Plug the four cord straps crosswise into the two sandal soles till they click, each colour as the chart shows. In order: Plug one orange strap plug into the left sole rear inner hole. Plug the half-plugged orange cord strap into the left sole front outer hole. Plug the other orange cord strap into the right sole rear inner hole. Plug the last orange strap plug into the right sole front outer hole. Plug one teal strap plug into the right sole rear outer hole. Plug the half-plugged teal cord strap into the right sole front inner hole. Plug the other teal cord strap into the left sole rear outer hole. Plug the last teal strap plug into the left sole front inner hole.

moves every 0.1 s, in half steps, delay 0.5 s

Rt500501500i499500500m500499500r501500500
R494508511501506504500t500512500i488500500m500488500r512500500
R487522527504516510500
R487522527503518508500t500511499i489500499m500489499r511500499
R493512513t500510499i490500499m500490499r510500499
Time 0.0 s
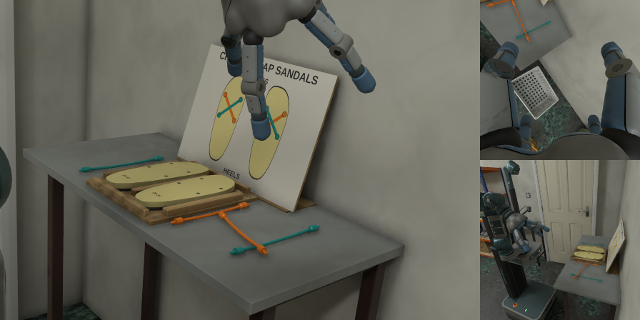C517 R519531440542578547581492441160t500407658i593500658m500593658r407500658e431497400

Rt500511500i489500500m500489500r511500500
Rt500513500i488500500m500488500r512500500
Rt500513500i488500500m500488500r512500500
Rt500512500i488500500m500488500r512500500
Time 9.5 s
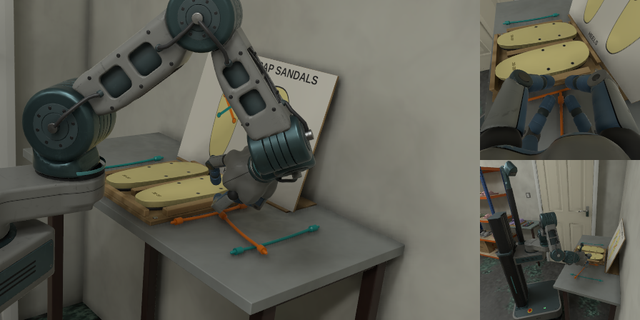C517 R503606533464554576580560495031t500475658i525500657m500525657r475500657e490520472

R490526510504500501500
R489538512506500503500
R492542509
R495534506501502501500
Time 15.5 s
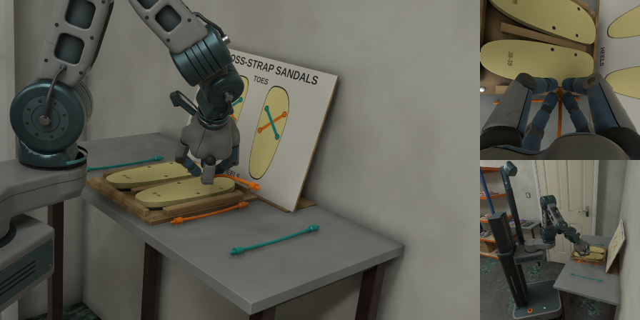C517 R490600545498583556599492514016t500482658i518500657m500517659r483500659e445498492

R455512537474448451500e439502525
R458520537471450452500e449504526
R460526534470452453500e459508530
R464526530471454457500
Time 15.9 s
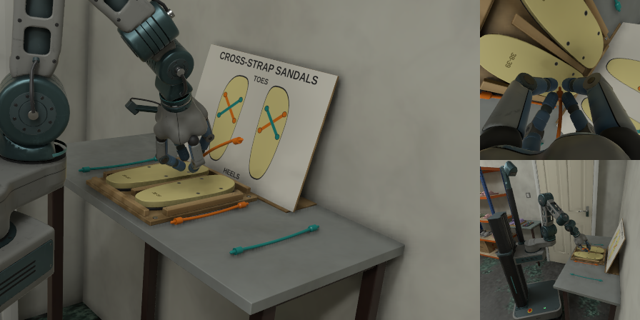C517 R480599554518586549577457548016t500482658i518500657m500517659r483500659e421497497

R471522522476464467500
R482516516482476478500
R490510510491488489500
hold
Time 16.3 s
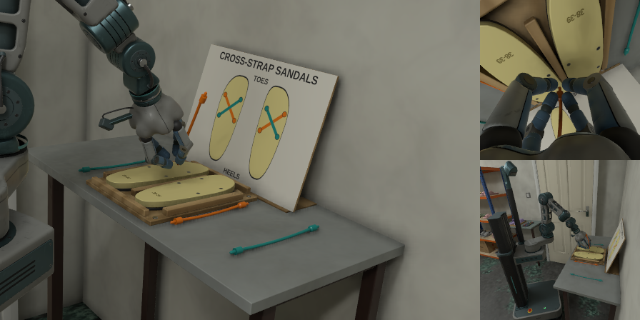C517 R471601562531585542535448578016t500482658i518500657m500517659r483500659e408497502

hold
hold
hold
hold
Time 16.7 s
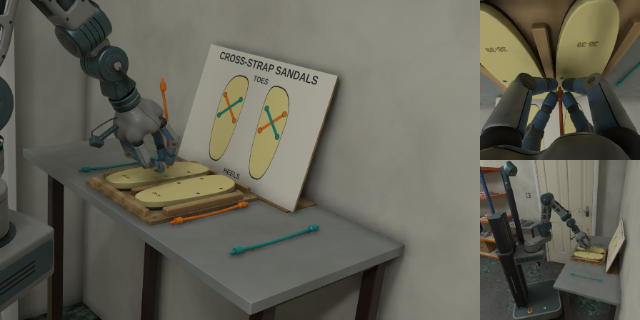C517 R465605567541583537500459591016t500482658i518500657m500517659r483500659e404499507

hold
hold
hold
hold
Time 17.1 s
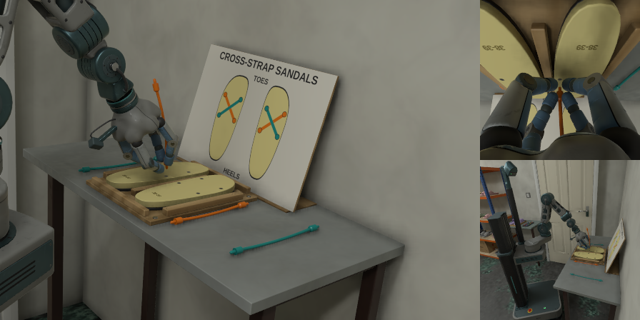C517 R465606567542583537497460592016t500482658i518500657m500517659r483500659e404499507

hold
hold
hold
hold
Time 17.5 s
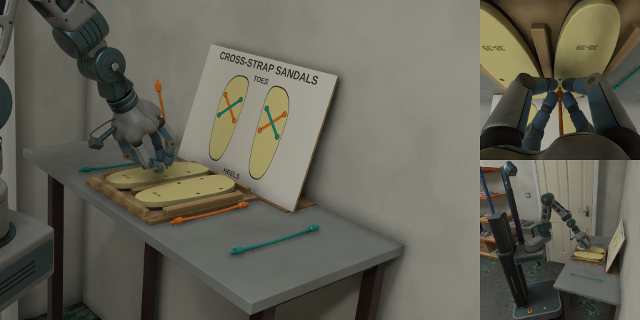C517 R465606567542583537498460592016t500482658i518500657m500517659r483500659e404499507

hold
hold
R496506496
R493514493
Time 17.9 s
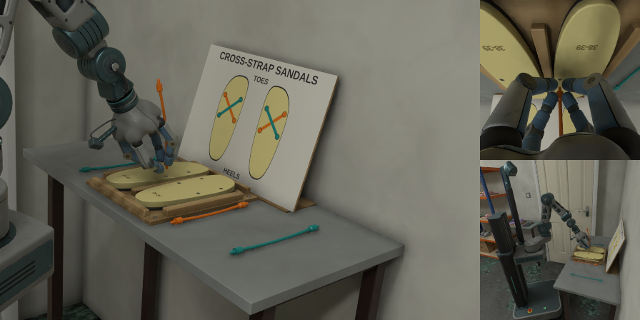C517 R465606567542583537498460592016t500482658i518500657m500517659r483500659e404499507

R494514495
R499510499e496506507
R500506500
R499504499
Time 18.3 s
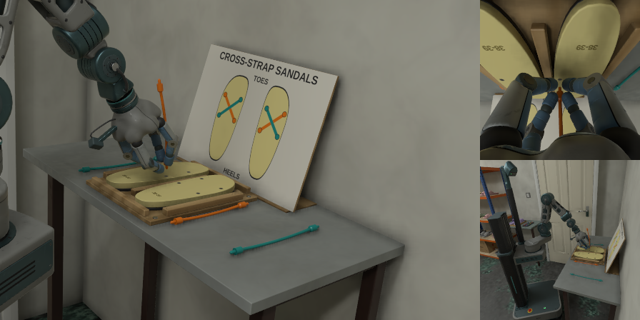C517 R465606567542583537498460592016t500482658i518500657m500517659r483500659e404499507

hold
hold
hold
Rm500497499r503500499
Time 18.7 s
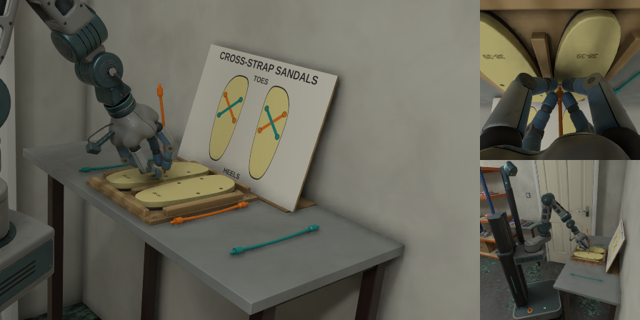C517 R464608566542583537498460592016t500482658i518500657m500517659r483500659e404499508

Rm500499500r501500500
Rt500499500i501500500m500501500r499500500
Rt500496500i504500500m500502499r498500499
Rt500494500i506500500m500504499r496500499
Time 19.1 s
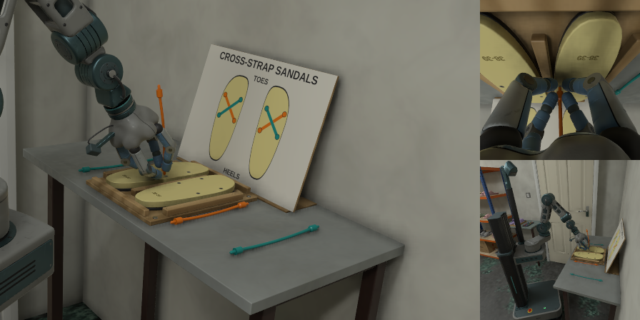C517 R464609566542583537498460592016t500482658i518500657m500517659r483500659e404500509

Rt500492500i508500500m500510498r490500498
hold
Rm500505499r495500499
hold
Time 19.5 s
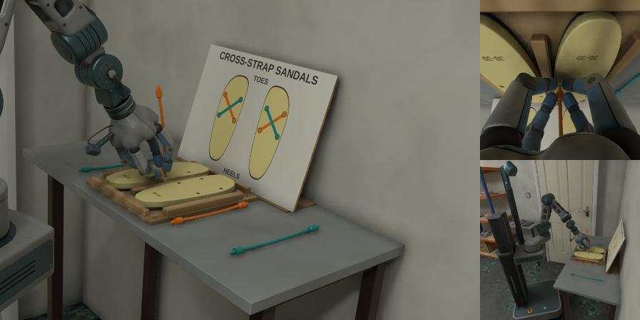C517 R464609566542583537498460592018t500482658i518500657m500519660r481500660e404500509

Rm500499500r501500500
hold
hold
R500498500
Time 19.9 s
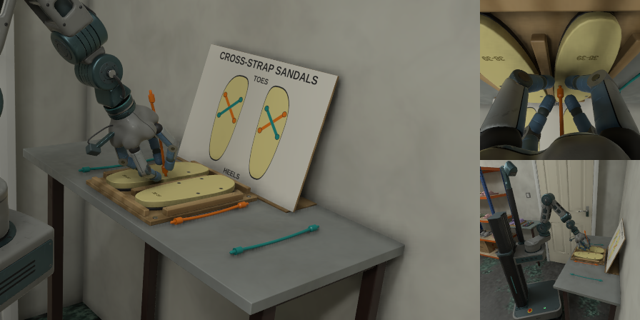C517 R464609566542583537498460592034t500474658i525500657m500527658r473500658e404500509

Ri501500500
R500496500
R500494500
R500490500499500501500
R504488504495500506500
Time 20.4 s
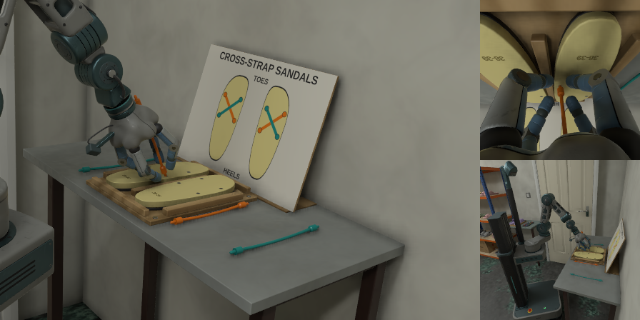C517 R464609566542583537498460592036t500473658i526500657m500528657r472500658e404500509

R513484509489500512500
R517488513484500518500
R517492513482500519500
R510496510489500512500
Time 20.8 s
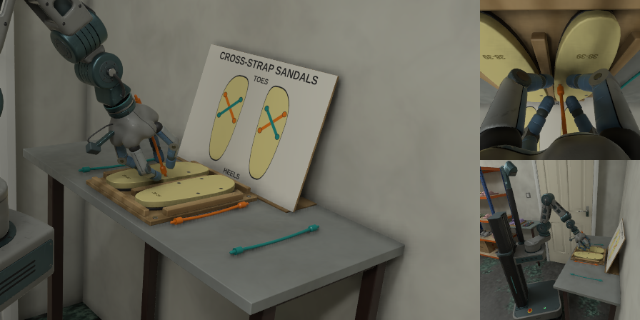C517 R464608566542583537498460592036t500473658i527500657m500528657r472500658e403499508

hold
R500500500
hold
hold
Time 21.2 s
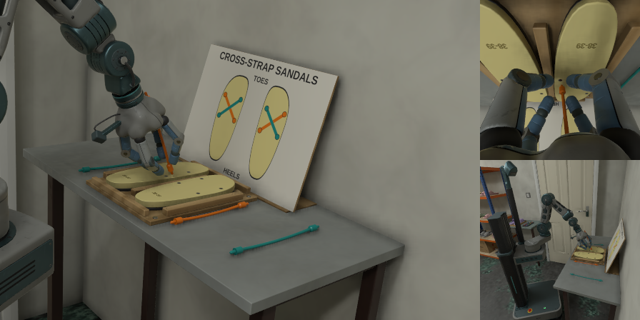C517 R466605568536588531501466594036t500473658i527500657m500527657r472500658e405499509

hold
hold
R506498508t500505500i496500500m500495500r505500500
R512498517
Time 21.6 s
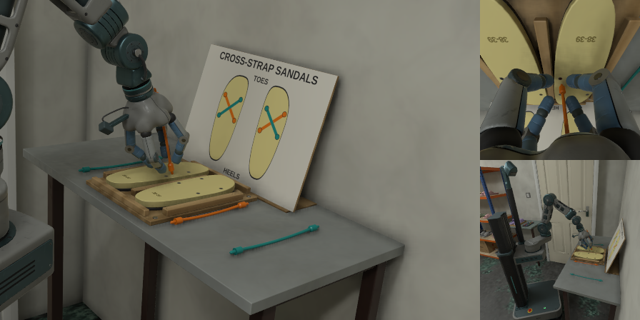C517 R467605569531591527502471596036t500473658i527500657m500527657r472500658e408500511

R515498519t500505500i496500500m500495500r505500500
R513498515t500505500i496500500m500495500r505500500
R506498508499500504500t500505500i496500500m500495500r505500500
R503498503497500506500t500505500i496500500m500495500r505500500
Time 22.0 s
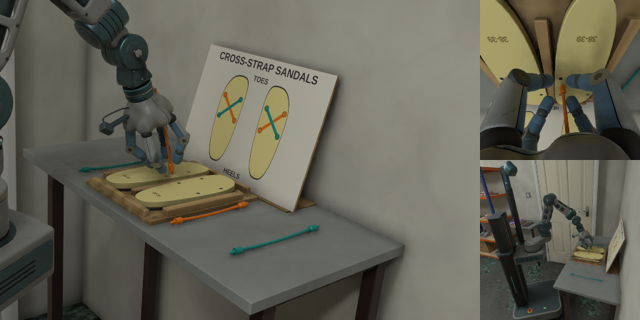C517 R467605569531591527502471596035t500473658i527500657m500527657r473500658e408500511

R503500503493500507500t500505500i496500500m500495500r505500500
R504500504492500509500t500505500i496500500m500495500r505500500
R504500504489500512500t500505500i496500500m500495500r505500500
R504500501489500512500t500504500i496500500m500495500r505500500
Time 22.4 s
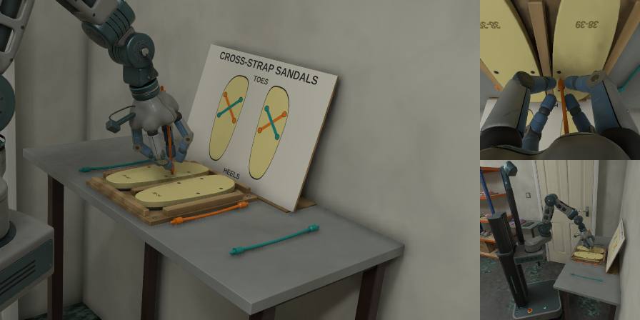C517 R470604572531591527502471596023t500480658i522500657m500521658r479500658e410501513

R504500501493500507500i496500500
Ri496500501
Rt500503499i497500499m500495498r505500498
Rt500501500i497500500m500497499r503500499
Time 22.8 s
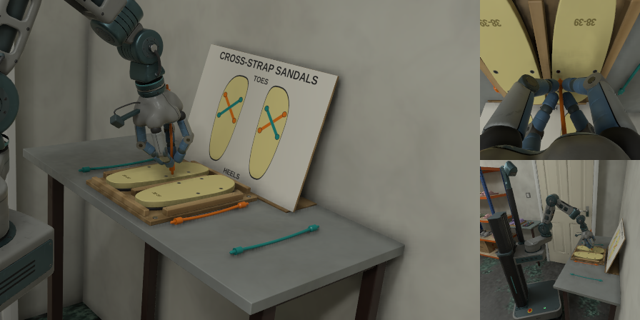C517 R470604573525594522504476597011t500486658i518500657m500516658r484500658e413502515

hold
R497500494m500497499
R490496488t500500499r504500498
R484496482m500496498
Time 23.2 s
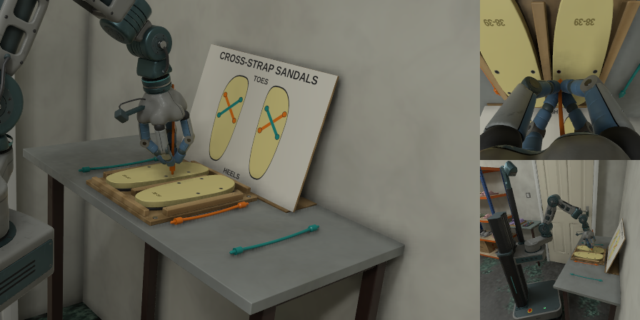C517 R470604573521596518505481598006t500488658i514500658m500513658r487500658e415503517

R482498481
R487502485m500495498r505500498
R497504494m500495498
R503506500
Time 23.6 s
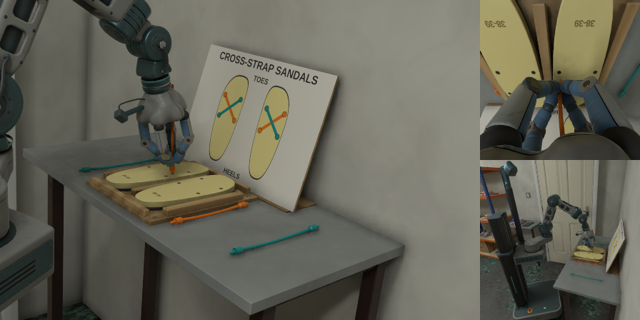C517 R470604572521596518505481598006t500489658i513500658m500513658r487500659e415502517

R504506504m500494497r506500497
R503506503
hold
Rm500494497r506500497
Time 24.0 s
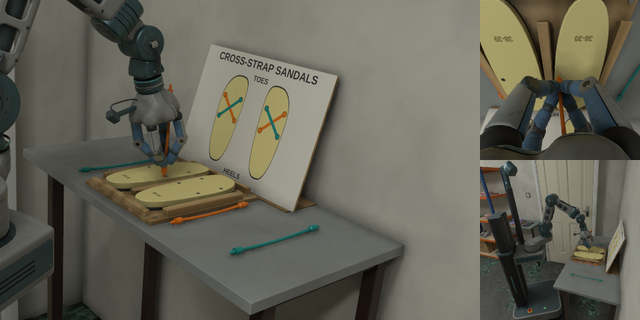C517 R467604569521596518505480598006t500488657i513500658m500513658r487500658e412501514

Rm500493497r507500497
Rt500501500
hold
hold
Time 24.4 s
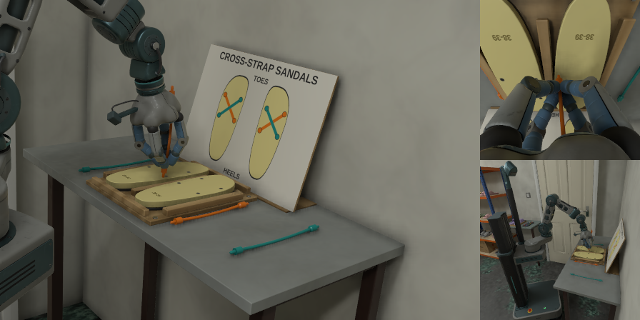C517 R468605570521596518505480598005t500488657i513500658m500513658r487500658e413501514

Rm500492497r508500496
hold
Rt500501500
Rm500492496
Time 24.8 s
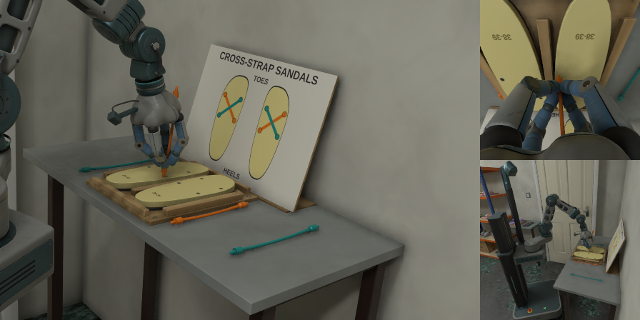C517 R468605570521596518505480598005t500488658i513500658m500513658r487500658e413501514

Rr509500496
Rt500502499
Rm500491495r509500495
hold
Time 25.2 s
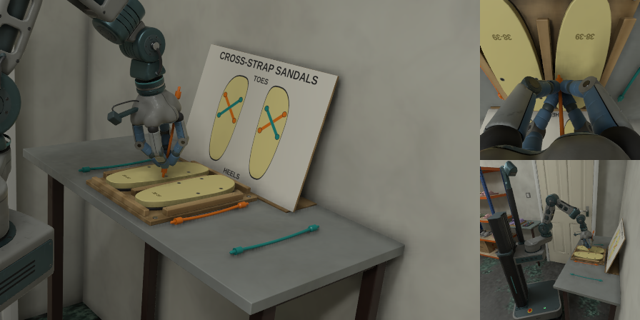C517 R468605569521596518505480598005t500488658i513500658m500512658r487500658e413501514

R500500506r510500495
R503498511
R505500510m500490495
R505504507
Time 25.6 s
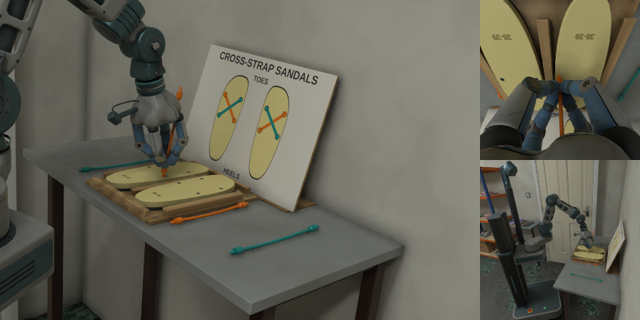C517 R468605569521596518505480598005t500489658i513500658m500512658r487500658e413501514

R504506504r511500495
R504506504
R503506503m500489495
hold
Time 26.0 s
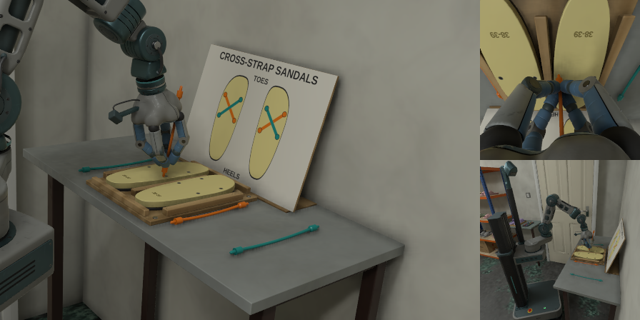C517 R468604571521596518505481598005t500489658i513500658m500512658r488500658e413502515

Rr512500494
Rt500502499
Ri498500499
Rm500488495
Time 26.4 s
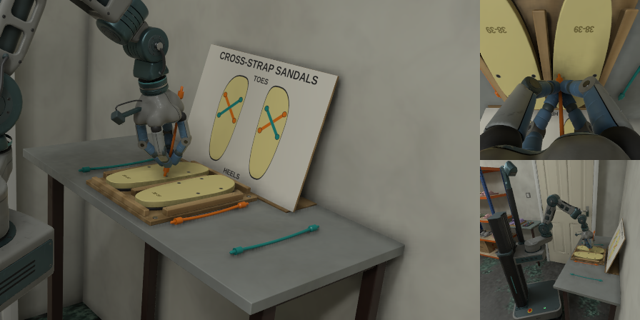C517 R469605572521596518505481598005t500489658i513500658m500512658r488500658e415502516

Rm500488494
Ri497500499r513500494
Ri498500499r513500493
Ri499500499
